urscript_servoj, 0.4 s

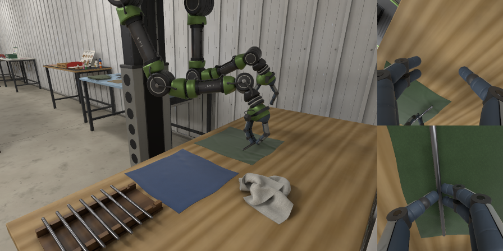R joints -30 15 83 -21 -64 -147, 566 19 893, -1 0 -100, -100 -1 1, 3, tips 0 -11 144, 12 10 146, -12 9 146. L joints 7 -7 125 -18 -81 -155, 450 298 983, 0 0 -100, 82 57 0, 60, tips 0 39 146, 12 -38 147, -12 -38 147. Torso joints 718. Base. Camera 980 -808 1279, -65 68 -34, 73 69 -1
servoj([-0.5245, 0.2648, 1.4438, -0.3637, -1.1103, -2.5626]) # right
rq_move(249) # right
set_thumb([0.000, -0.011, 0.144]) # right
set_index([0.012, 0.010, 0.146]) # right
set_middle([-0.012, 0.009, 0.146]) # right
servoj([0.1159, -0.1281, 2.1749, -0.3140, -1.4125, -2.6982]) # left
rq_move(134) # left
set_thumb([0.000, 0.039, 0.146]) # left
set_index([0.012, -0.038, 0.147]) # left
set_middle([-0.012, -0.038, 0.147]) # left
set_torso([0.718])
set_base([0.000, 0.000, 0.0000])

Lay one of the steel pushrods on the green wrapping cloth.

servoj([-0.5210, 0.2604, 1.4057, -0.3706, -1.0615, -2.5454]) # right
rq_move(255) # right
set_thumb([0.000, 0.000, 0.140]) # right
set_index([0.012, 0.001, 0.143]) # right
set_middle([-0.012, 0.001, 0.143]) # right
set_base([0.000, 0.000, 0.0002])
